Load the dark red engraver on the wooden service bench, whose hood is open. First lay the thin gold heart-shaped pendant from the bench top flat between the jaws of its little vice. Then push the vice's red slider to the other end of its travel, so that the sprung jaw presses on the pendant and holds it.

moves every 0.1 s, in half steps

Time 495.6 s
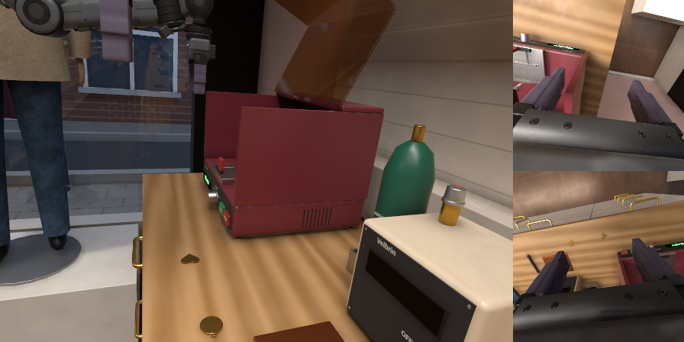C518 R454504362500600500467500595094e425407300 L458520476500600500467500594094e371482460

R500500500500500500464
R500514500500490500500 L486500498502500498500
R500500500500500500500 L500500500500500500500
hold
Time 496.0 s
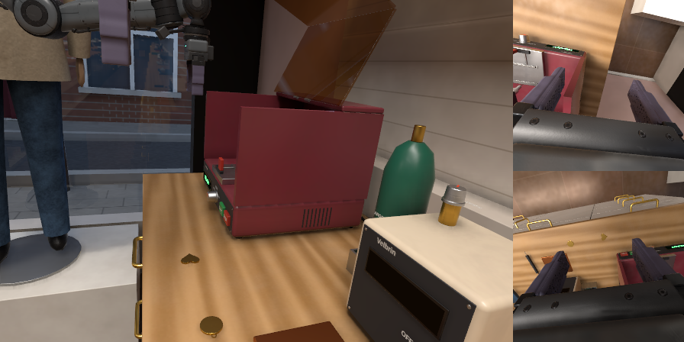C518 R454504362500600500467500594090e425408300 L458521476500600500467500594094e370483460

hold
hold
hold
R502502500500498500500 L498500500
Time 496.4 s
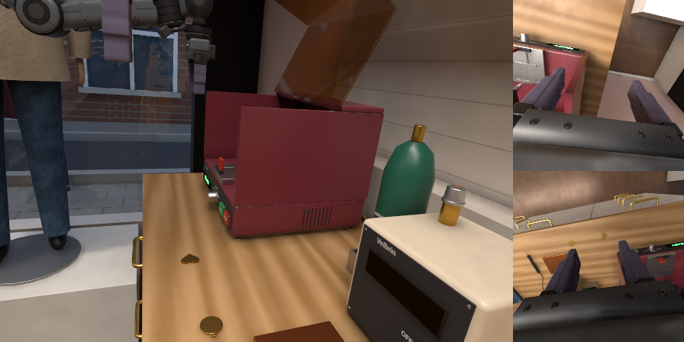C518 R454504362500600500467500594058e425408300 L458520475500600500467500594094e371482460

R502520502502484500500 L477508496503498492500
R502544504502468498500 L455518493508494483500
R500566502504454498500 L430530488510492477500
R506576503504444498500e509528511 L418530487513492470500
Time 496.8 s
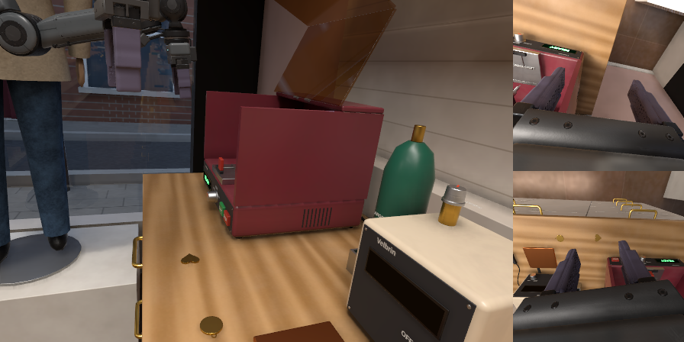C518 R455515362501600502443499582058e426412301 L447525474514599507463499593094e357494459

R506580503504442498500e510526515 L412532486513490468500
R505580506506440497500e509542513 L414532485513490468500
R504580504506440497500e506554503 L424528486511492473500
R504582502506440497500 L436524489510494477500
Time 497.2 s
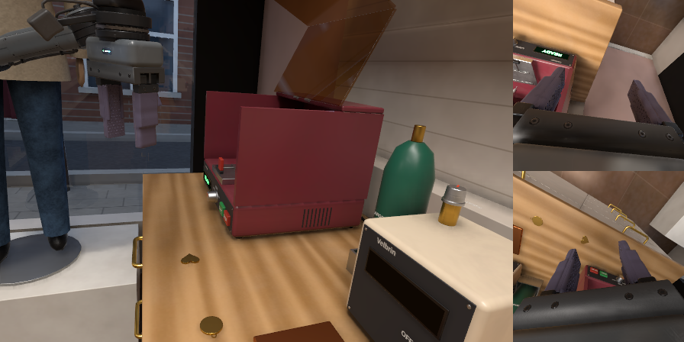C518 R456533363500600506412497548058e428421304 L429531470535592518456499590094e327507463

R506582501506440495500e505554510 L453518491506496481500
R506580501506440495500e506550515 L467510494505496487500
R504580498504440498500e502550516 L483508496
R504578500504440498500e500556516 L496504500500500498500
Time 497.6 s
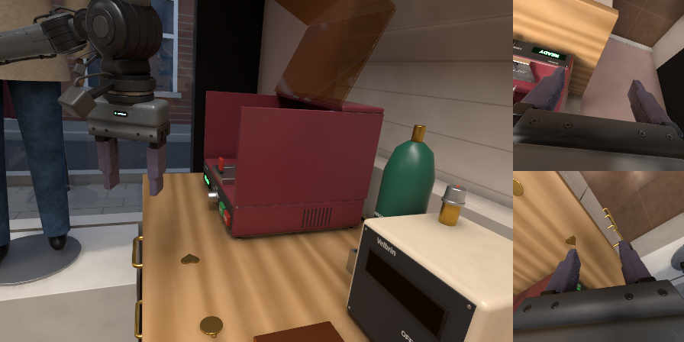C518 R457551363498600509400498503058e429432307 L423533469542588522454500589094e314507471

R504570498506448497500e500548516
R502558498504456498500e498540514
R502542498504466498500e497532508
R502532500502476498500
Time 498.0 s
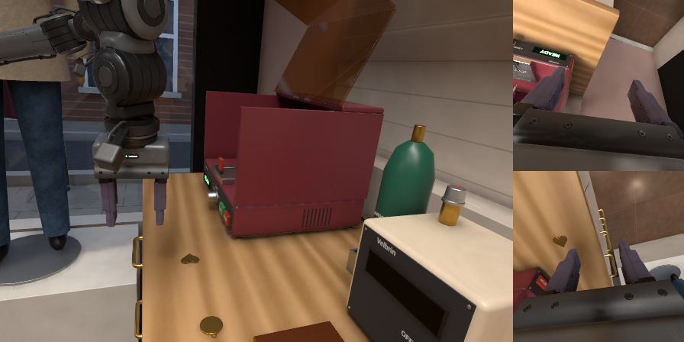C518 R457563363496599512404499473058e429441310 L423533469542588521455500589094e313507471

R502516498500488498500
L500498500
hold
R500500500
B501500500
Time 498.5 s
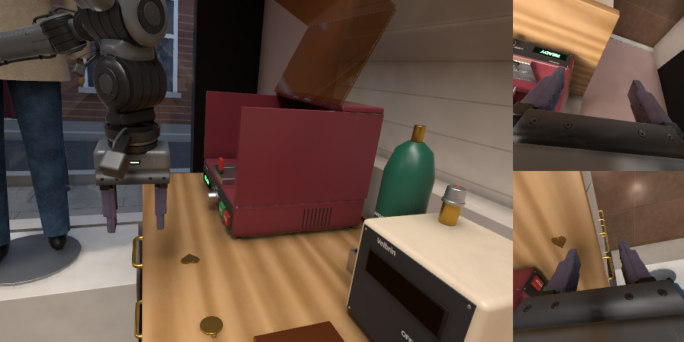C518 R458564363496599511405500470058e429443311 L423533469542588521455500589094e313507471

B510500500
B524501500
B538501499
B545501499
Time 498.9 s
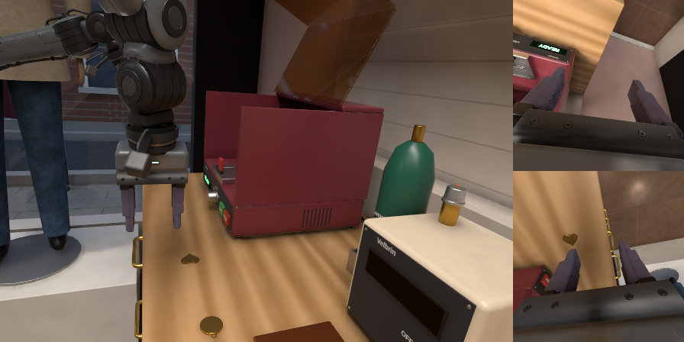C518 R466565366497599511405500470058e438443315 L432533472542588521455500589094e322507474

B542501499
B531500499
B514500500
hold
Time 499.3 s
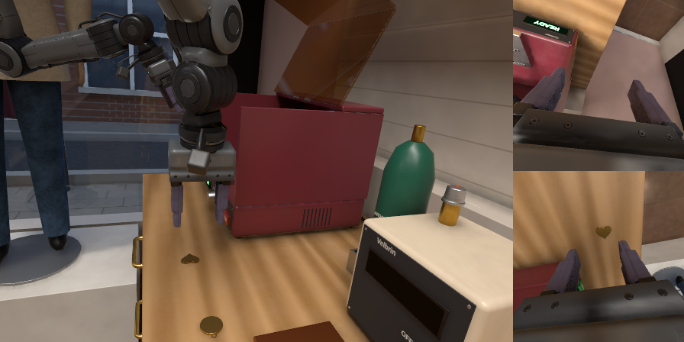C518 R480564371497599511405500470058e451443319 L446533477542588521455500589094e336507479

hold
hold
hold
hold
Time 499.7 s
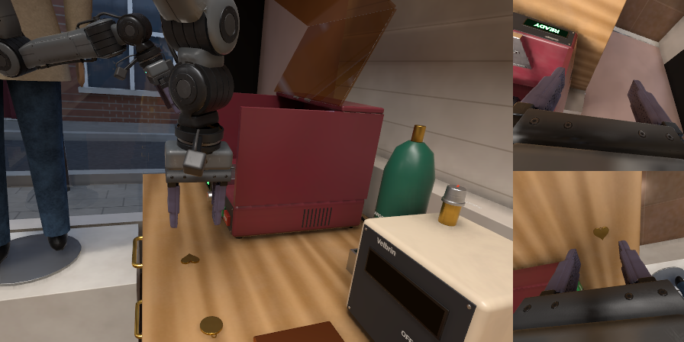C518 R479564370497599511405500470058e450443319 L445533477542588521455500589094e335507478

hold
R497528506502500502488
R491556511504500502500
R487564513506500501500
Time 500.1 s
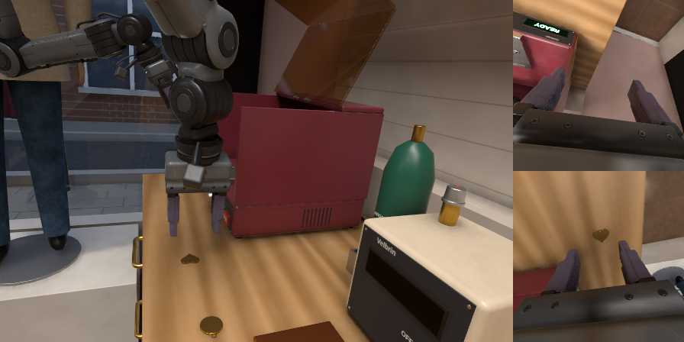C518 R478571371496599513405500470058e450447321 L445533477542588521455500589094e335507478

R491556513506502501500
R495542509504502502500
R495528507
R498514502502500500500
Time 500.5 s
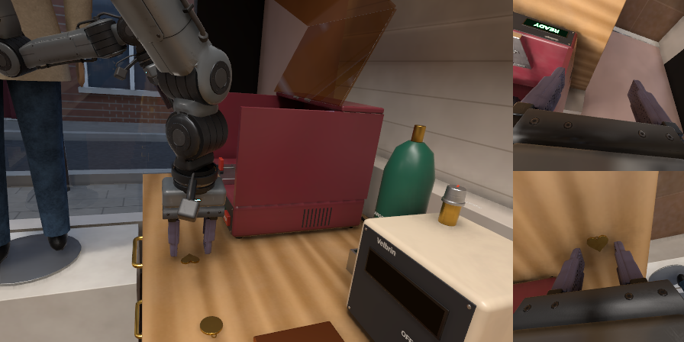C518 R476580374495599516404499471046e448455325 L445533477542588521455500589094e335507479

hold
hold
hold
hold
R500502500
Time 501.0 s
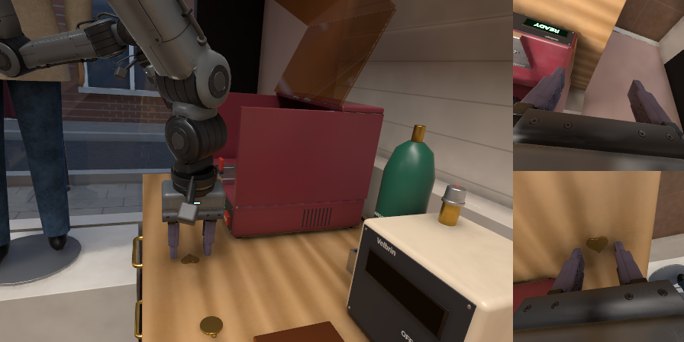C518 R476581374495598517404500471046e448455325 L445533477542588521455500589094e335507478

R500506498
R500510498
R500512500
R500512500500500498500
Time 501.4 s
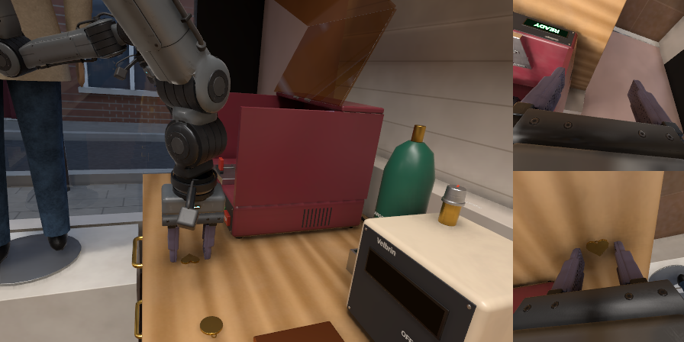C518 R476583373495598517404500471045e447456326 L445533477542588521455500589094e335507478

R500500500500500500500
hold
hold
hold
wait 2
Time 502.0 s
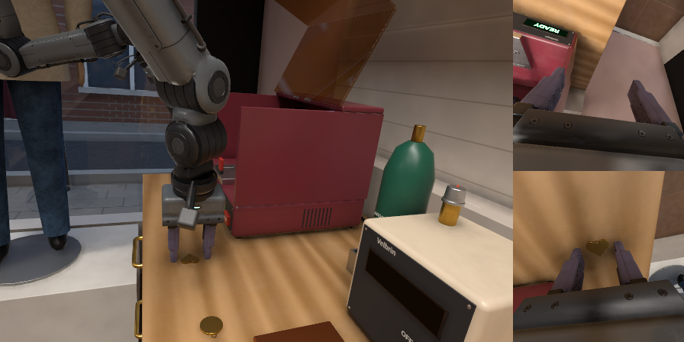C518 R476583373495598517404500471046e447456326 L445533477542588521455500589094e335507478

R500500500500500500460
R500500498500500498460
R498500498500500498460
hold
R500500502500500500460
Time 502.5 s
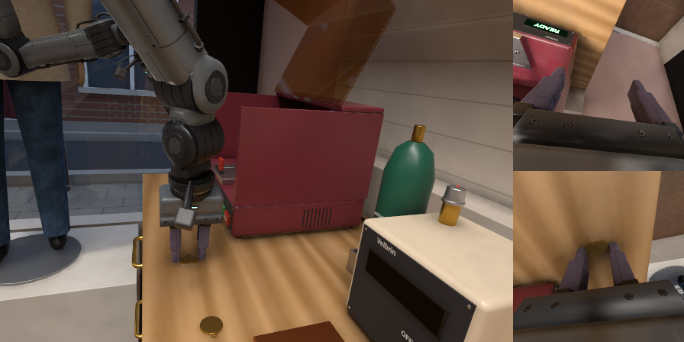C518 R476583373495599517404500471031e447456325 L444533476542588521455500589094e335507478

hold
hold
R500492498
R500480500
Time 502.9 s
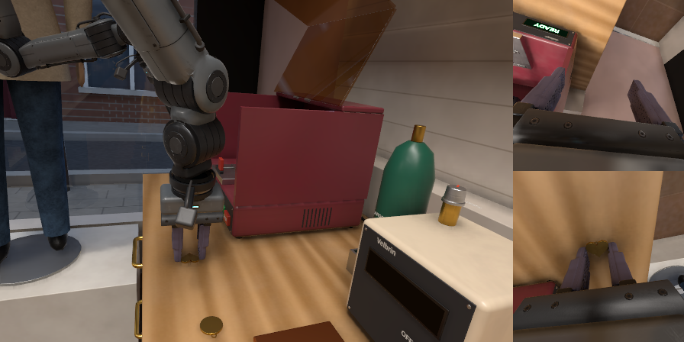C518 R476582373495599517404500471030e447456325 L445533477542588521455500589094e335507478

R500460500
R500444500
R502456498
R500482500
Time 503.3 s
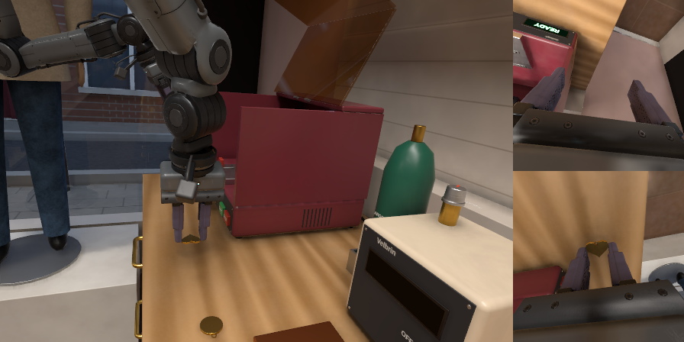C518 R476572373496599517404501471030e449450320 L445533476542588521455501589094e335507478

R498498502
hold
hold
hold
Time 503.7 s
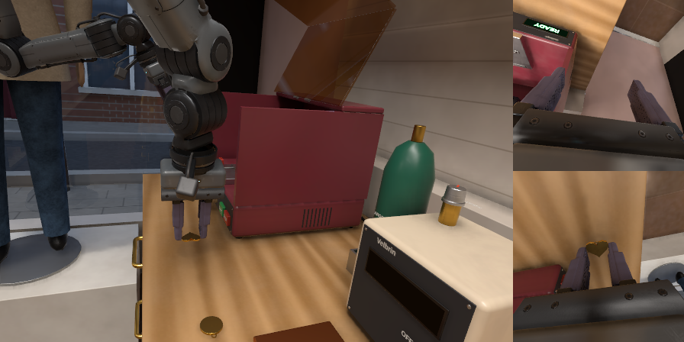C518 R476572373495599517404500471030e449449320 L445533477542588521455500589094e335507478

R494486523502516500500
R487468546504534498500
R483456562506544497500e501490492
R481452568508550497500e502492496
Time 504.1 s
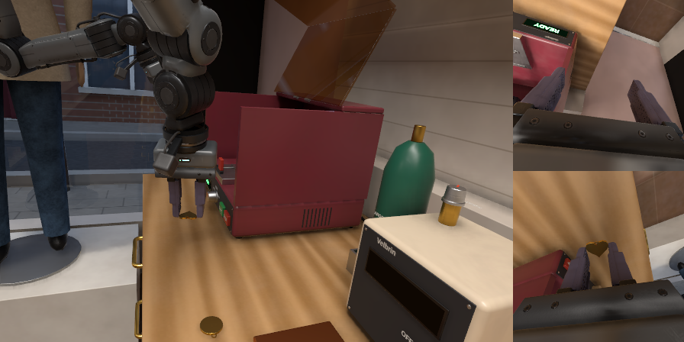C518 R473565384502598520400503497030e449448318 L445533477542588521455500589094e335507478

R480450575508552497500e502496504
R480450573506554497500
R480450573506554497500
R480450571508552497500
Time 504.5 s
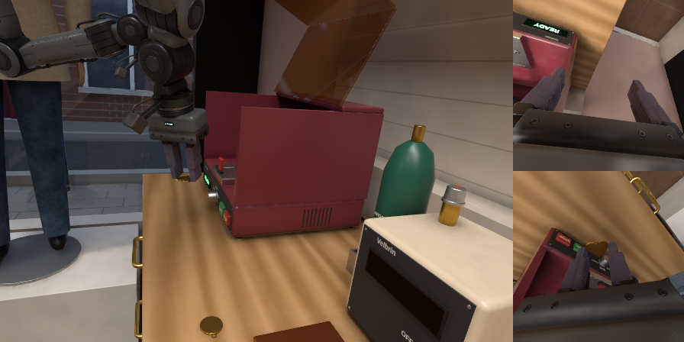C518 R469553400513597522407504537030e449448320 L445533477542588521455500589094e335507478

R486454570508552497500
R495460569508554497500e510502551
R511468567506554497500
R527476565506554497500
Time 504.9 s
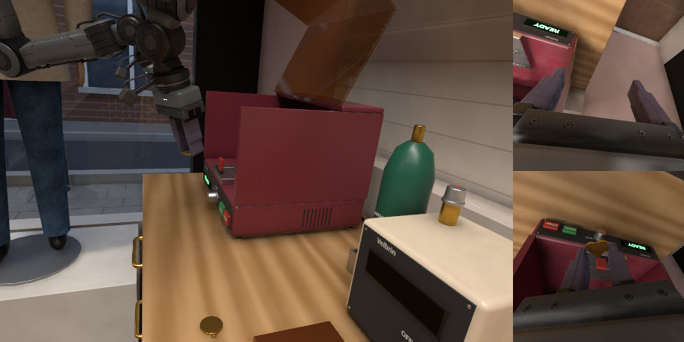C518 R469545415524595520430503571030e451449331 L445533477542588521455500589094e335507479

R543488564508554497500
R555494562508552495500
R552498553506544497500
R541500540504534498500
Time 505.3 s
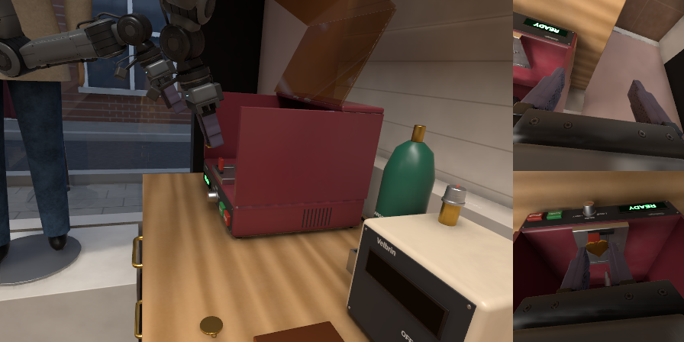C518 R480544428532594514460500592030e450453347 L445533477542588521455500589094e335507479

R522500520502518498500
hold
hold
R500500498500500500500
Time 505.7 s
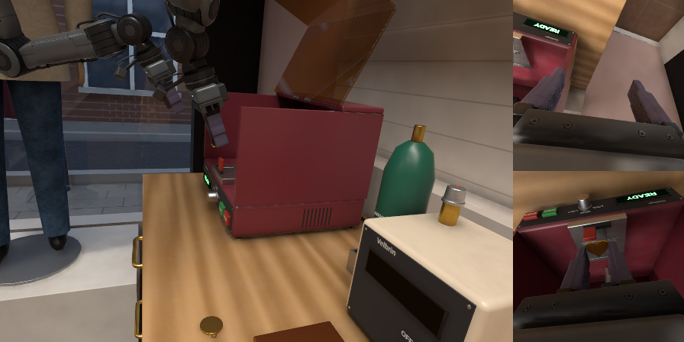C518 R481544429533593513465500594030e449454351 L445533476542588521455500589094e335507478

R502500502
R521506508501502494500e499498510
R540512514505504487500e498500514
R548518517506504485500e496506517
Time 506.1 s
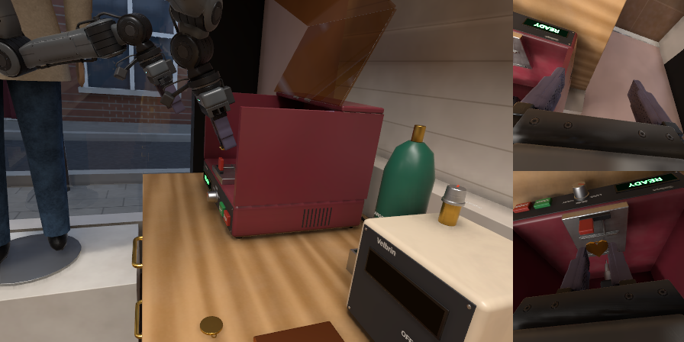C518 R487546431539591514467500594030e449453353 L445533477542588521455500589094e335507478

R550524519506504485500
R544536515503502490500
R534544512
R523540510
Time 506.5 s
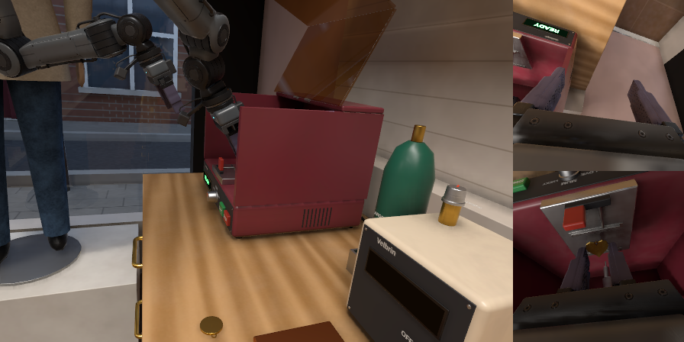C518 R496554435544588515468500595030e446457359 L445533477542588521455500589094e335507479

R515530504
R506522501
R502516500
R500510502
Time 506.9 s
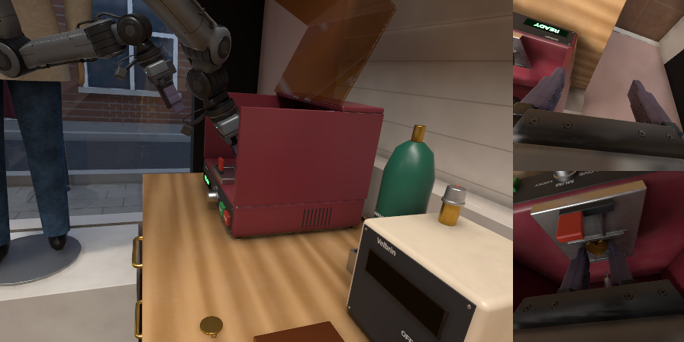C518 R498559435544588515468500595030e444460362 L445533477542588521455500589094e335507478

R498508500500500500513
R498506500
hold
hold
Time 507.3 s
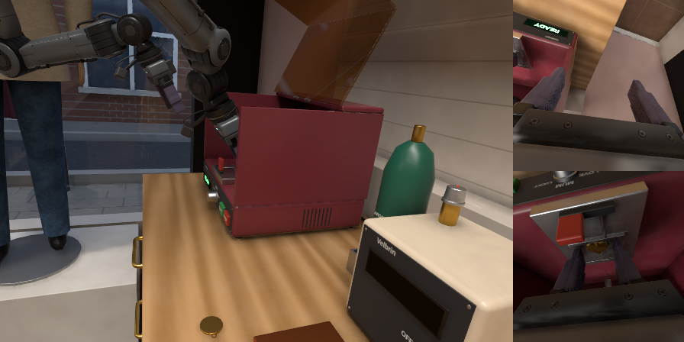C518 R498559435545588515468500595043e443461363 L445533476542588521455500589094e335507478

R498500500
R496486500
R492468497
R481452488e520472464
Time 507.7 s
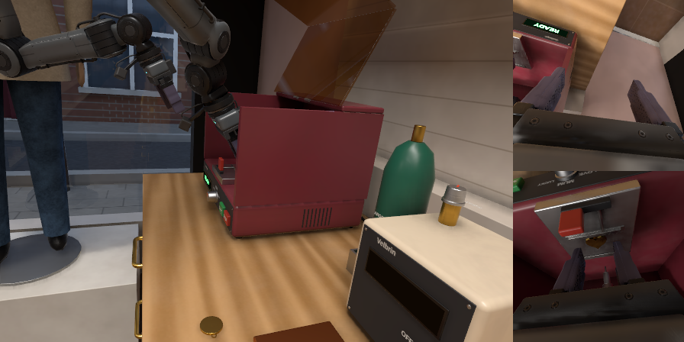C518 R496554434544588515468500595043e445459360 L445533477542588521455500589094e335507478

R470450479e521470455
R476468486e513482470
R491490495
hold
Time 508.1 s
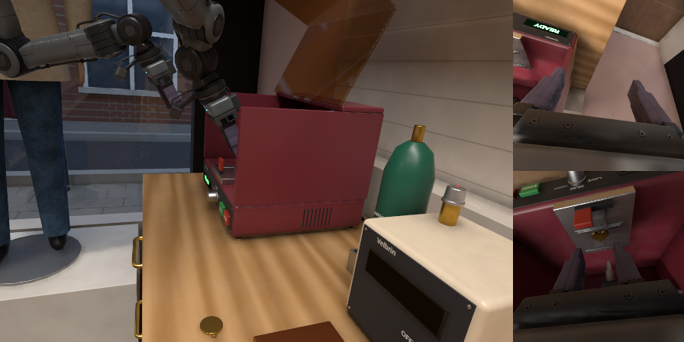C518 R492549432545588515468500595043e448455354 L445533477542588521455500589094e335507478

hold
R479498490500500502460
R456496481500500502460
R445494472498500504460
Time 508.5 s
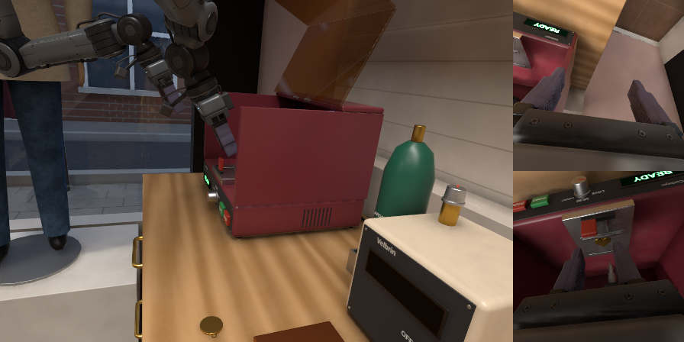C518 R486548429543589515468500595043e448456351 L445533477542588521455500589094e335507478

R443498472e502500468
R451516477500500502462e500506478
R462534482500500502500
R479542490
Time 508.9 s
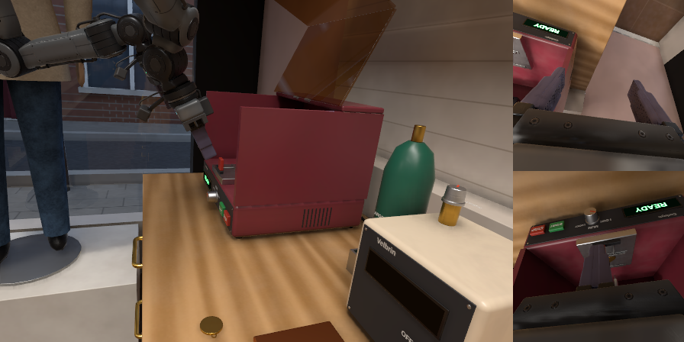C518 R476552424542590515468499595000e448457345 L444533477542588521455500589094e335507478

R496538498498500502500
R510524503
R519510506
R523502508
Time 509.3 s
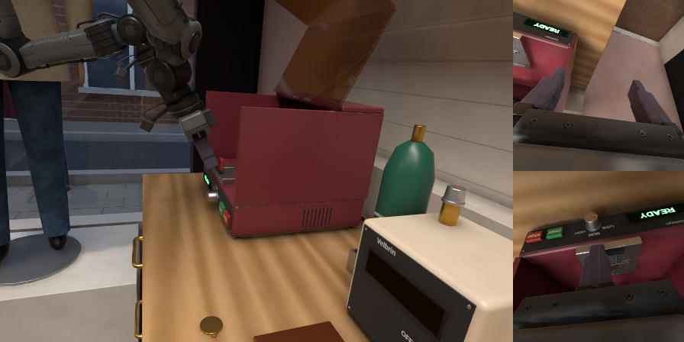C518 R479557425541590514468500595000e447460347 L445533477542588521455500589094e335507478

R527498509
R535496510
R544494513
R542494514e500492520
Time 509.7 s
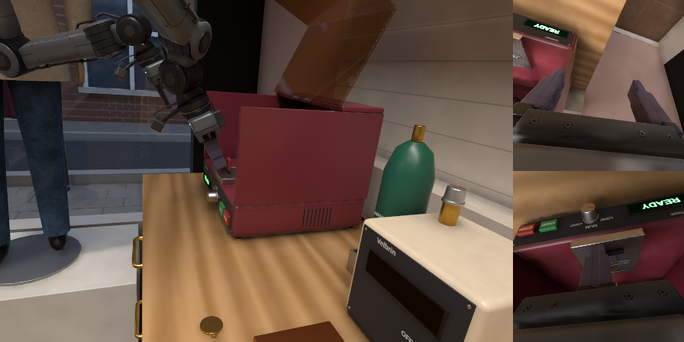C518 R484558427540591514468500595000e447460350 L444533476542588521455500589094e335507478

R540496512e502490518
R537496510
R535492508502502496500
R531490509
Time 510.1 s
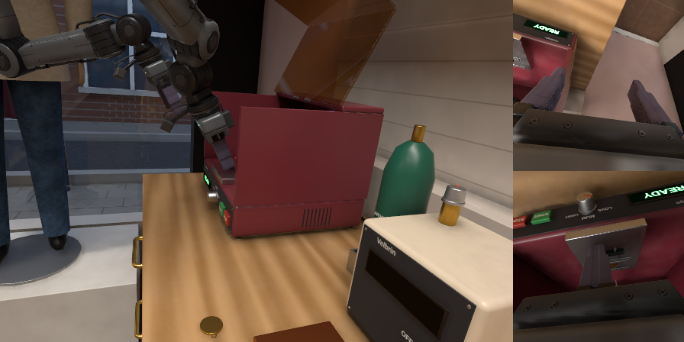C518 R488558428540591514468500595000e446459353 L444533476542588521455500589094e335507479

R527492507
R523494506
hold
hold
R496486496502502498500
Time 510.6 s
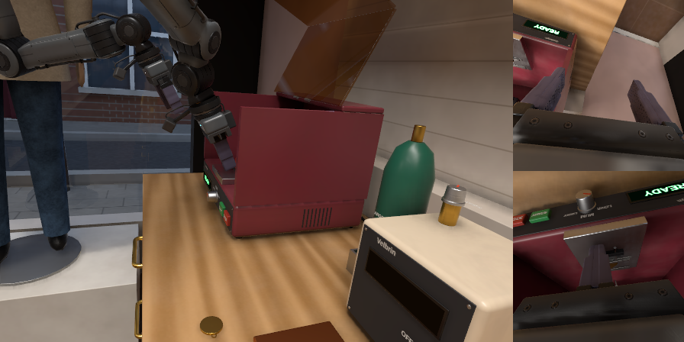C518 R488558429539591513468500595000e446459354 L444534476542588521455500589094e335507478

R469476489500502502540
R440462482497500506540e511482469
R426444484497500510540
R430426490497500512540
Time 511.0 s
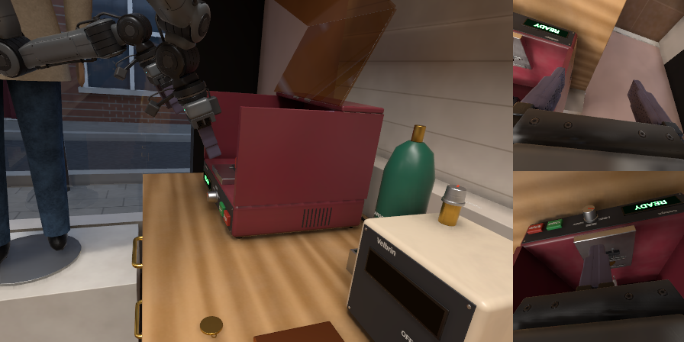C518 R477549426536593513468499595000e448456348 L444533477542588521455500589094e335507478

R439422491495500511540
R449430494495500509540
R461446494497502508540e508474503
R477470496499502506540
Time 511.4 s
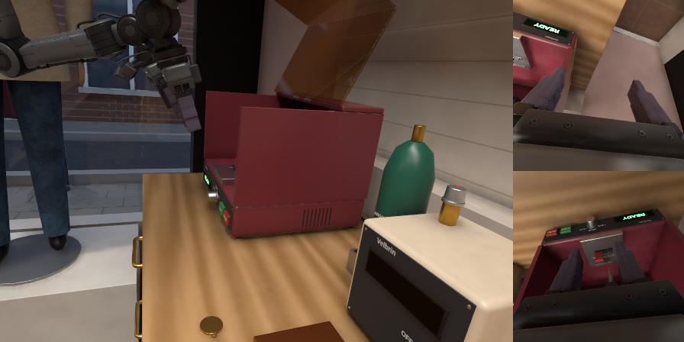C518 R466534424529595510469499595056e450451346 L445533477542588521455500589094e335507478

R494490499498500502537
hold
hold
hold
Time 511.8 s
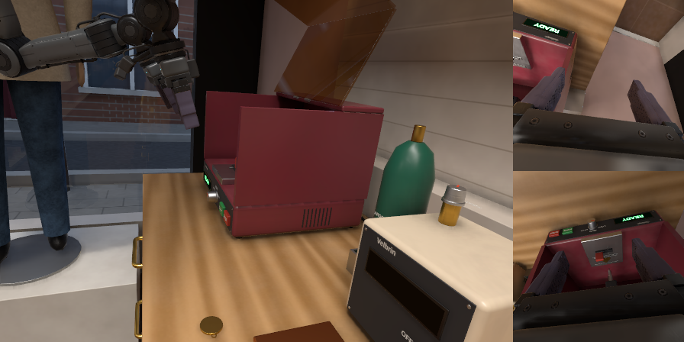C518 R465533424528595509469500595093e451450346 L445533477542588521455500589094e335507478

hold
hold
hold
hold
